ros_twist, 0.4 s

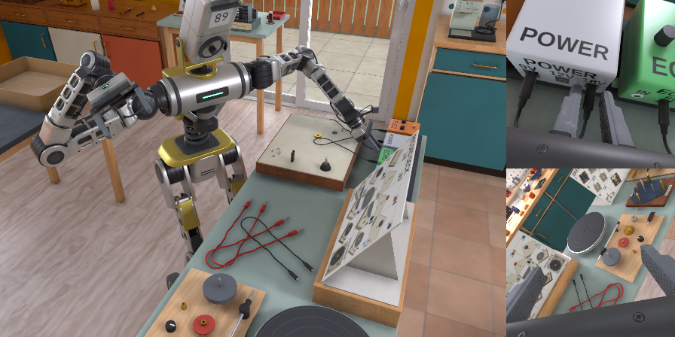R 299 -331 432, 90 5 -43, -15 -89 -43, 110. L 321 594 50, 57 41 -72, 59 -81 0, 22. Base. Camera 1273 -551 948, -70 42 -58, 52 85 -1

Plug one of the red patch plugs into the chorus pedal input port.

right_twist: {linear: {x: 0.000, y: 0.000, z: 0.000}, angular: {x: 0.00, y: 0.00, z: 0.00}}
right_gripper: {position: 0.110}
left_twist: {linear: {x: 0.014, y: -0.077, z: 0.087}, angular: {x: -0.04, y: 0.05, z: 0.16}}
left_gripper: {position: 0.025}
cmd_vel: {linear: {x: 0.000, y: 0.000}, angular: {z: 0.000}}
